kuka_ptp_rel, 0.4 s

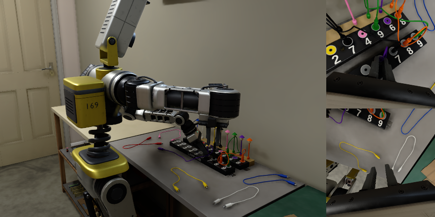R joints 93 68 -98 124 88 -85 20, 353 -263 196, 0 0 -100, 59 -81 0, 25. L joints 43 12 -67 83 33 -58 19, 495 -61 46, 42 -41 -81, -70 -71 0, 11. Torso joints 473. Base. Camera -414 -1078 643, 53 81 -27, 84 -55 -1

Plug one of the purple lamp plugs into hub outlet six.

R: PTP_REL {A1 0.13, A2 0.34, A3 0.05, A4 0.78, A5 -0.14, A6 -0.08, A7 0.46}
L: PTP_REL {A1 0.48, A2 0.84, A3 0.99, A4 4.25, A5 -1.22, A6 -1.69, A7 1.66}
L: GRIP(0.0)
